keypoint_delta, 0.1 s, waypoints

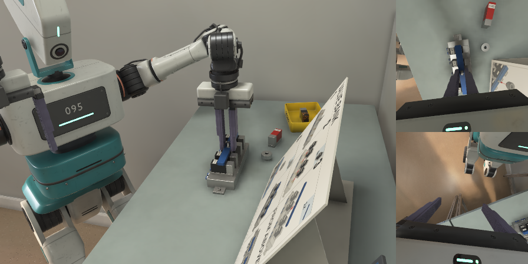R -396 338 585, 0 100 0, 77 0 64, 128. L 37 460 773, 0 100 -1, 95 0 -31, 18. Base. Camera 532, -4 47 88, 100 9 0

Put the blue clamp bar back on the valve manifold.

R500500500 L500502500518500495483500505 B500500500
